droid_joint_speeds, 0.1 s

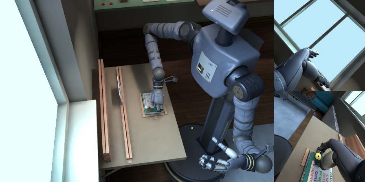R joints 35 63 -88 130 25 -37 22, 306 -134 45, -1 0 -100, 48 88 -1, 18, tips 15 30 124, 24 64 126, 6 63 125, -10 43 56, -22 42 51. L joints -3 12 61 128 104 -70 36, 392 380 444, 48 -87 13, -83 -50 -26, 96, tips 15 12 123, 21 -106 124, 4 -106 125, -13 -107 122, -28 -104 102. Torso joints 785. Camera 826 687 1313, -27 -60 -75, -90 43 -2

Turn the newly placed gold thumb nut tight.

[-1.06, -0.34, 0.67, 0.26, -1.55, -1.24, 1.96, 0.97, 0.000, 0.000, 0.000, 0.000, 0.000, 0.000, 0.000, 0.000, 0.000, 0.000, 0.000, 0.000, 0.000, 0.000, 0.000, 0.00, 0.00, 0.00, 0.00, 0.00, 0.00, 0.00, 0.00, 0.000, 0.000, 0.000, 0.000, 0.000, 0.000, 0.000, 0.000, 0.000, 0.000, 0.000, 0.000, 0.000, 0.000, 0.000, 0.000]
